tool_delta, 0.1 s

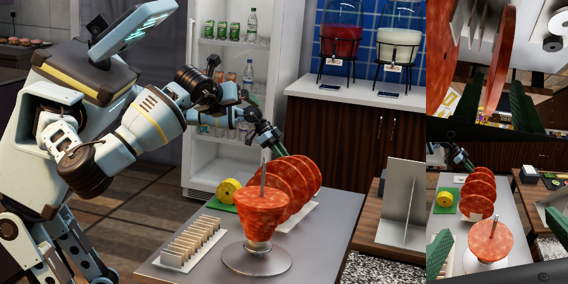R 73 356 1425, 50 43 75, 86 -36 -37, 110. L 314 706 2069, 61 71 -35, 50 -1 86, 32. Base. Camera 869, 2 30 95, 100 -5 0

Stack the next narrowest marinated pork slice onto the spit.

R500500500500500500500 L500500514500500500500
